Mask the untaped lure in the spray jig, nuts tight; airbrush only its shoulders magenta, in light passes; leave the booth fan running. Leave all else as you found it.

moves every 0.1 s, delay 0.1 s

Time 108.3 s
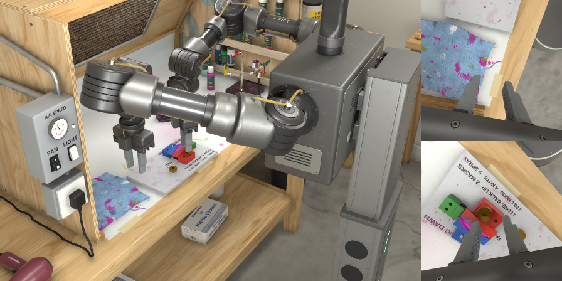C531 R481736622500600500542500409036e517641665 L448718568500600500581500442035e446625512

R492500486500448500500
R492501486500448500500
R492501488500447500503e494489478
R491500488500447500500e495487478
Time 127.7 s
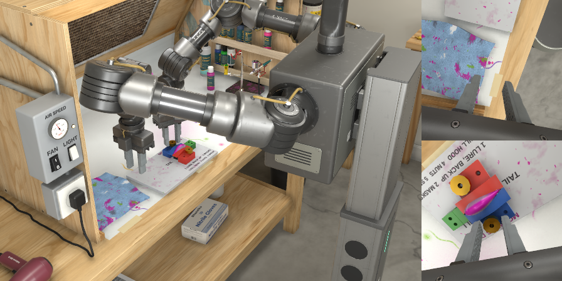C531 R469740636500600500416500446031e515632657 L448719568500600500581500442035e446625512

hold
hold
R500500500500514500500
R500500500500537500500
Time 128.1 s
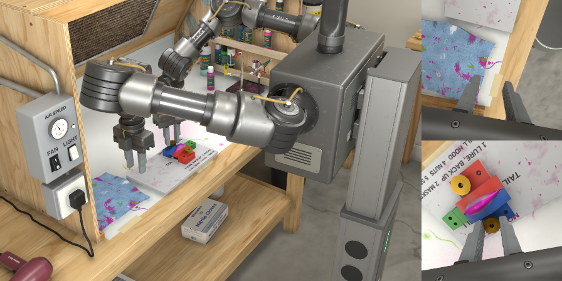C531 R469740636500600500416500446025e515632657 L448719568500600500581500442035e446625512

R500500500500557500500
R500500500500564500500
R500500500500565500500
R500500500500564500500
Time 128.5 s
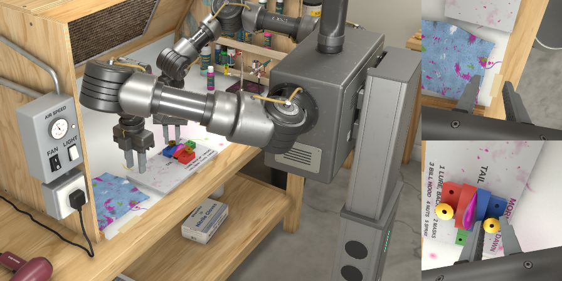C531 R469740636500600500402500520025e515637661 L448719568500600500581500442035e446625512

R500500500500564500500
R500500500500565500500
R500500500500565501500
R500500500500566501500
